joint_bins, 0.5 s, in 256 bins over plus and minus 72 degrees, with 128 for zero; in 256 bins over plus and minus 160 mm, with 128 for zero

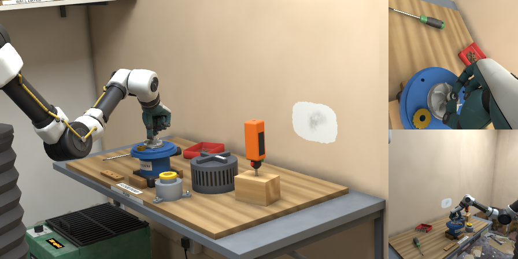R joints 27 13 90 21 -81 -12, 570 -286 154, 0 1 -100, 97 24 0, 5, tips 18 32 106, 18 60 108, 7 45 62, -10 42 56, -22 42 51. Torso joints 449. Base. Camera -1112 -1277 640, 87 44 -23, 43 -90 -7

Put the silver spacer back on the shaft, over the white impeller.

127 128 127 128 129 128 0 128 128 128 128 128 128 128 128 128 128 128 128 128 128 128 128 128 128 128
